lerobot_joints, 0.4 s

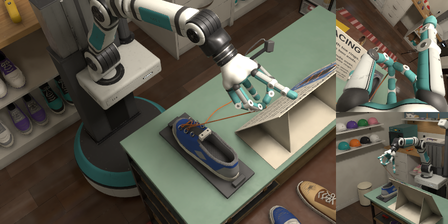R joints -6 18 60 0 47 105, 798 76 356, 81 8 -58, -6 -98 -21, 3, tips 0 -8 133, 98 -32 142, 6 8 134, -7 8 134, -102 -33 138. Torso joints 454. Base. Camera 1087 -420 1114, -48 33 -81, 66 75 -8
{"j1.pos": -5.9, "j2.pos": 18.4, "j3.pos": 59.8, "j4.pos": -0.3, "j5.pos": 47.4, "j6.pos": 105.4, "grip.pos": 2, "thumb_x.pos": 0.0, "thumb_y.pos": -8.2, "thumb_z.pos": 133.0, "index_x.pos": 97.6, "index_y.pos": -31.6, "index_z.pos": 141.5, "middle_x.pos": 5.7, "middle_y.pos": 7.9, "middle_z.pos": 134.0, "ring_x.pos": -7.4, "ring_y.pos": 8.3, "ring_z.pos": 133.8, "little_x.pos": -102.5, "little_y.pos": -32.9, "little_z.pos": 138.2, "t1.pos": 453.8, "forward.pos": 0.0, "left.pos": 0.0, "turn_left.pos": 0.0}

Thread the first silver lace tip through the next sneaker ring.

{"j1.pos": -3.8, "j2.pos": 24.9, "j3.pos": 57.9, "j4.pos": -0.8, "j5.pos": 40.1, "j6.pos": 98.2, "grip.pos": 0, "thumb_x.pos": 0.0, "thumb_y.pos": -4.8, "thumb_z.pos": 130.8, "index_x.pos": 102.6, "index_y.pos": -33.2, "index_z.pos": 137.7, "middle_x.pos": 3.0, "middle_y.pos": 4.3, "middle_z.pos": 130.5, "ring_x.pos": -3.3, "ring_y.pos": 4.8, "ring_z.pos": 130.5, "little_x.pos": -103.3, "little_y.pos": -33.5, "little_z.pos": 137.7, "t1.pos": 453.9, "forward.pos": 0.0, "left.pos": 0.1, "turn_left.pos": 0.0}
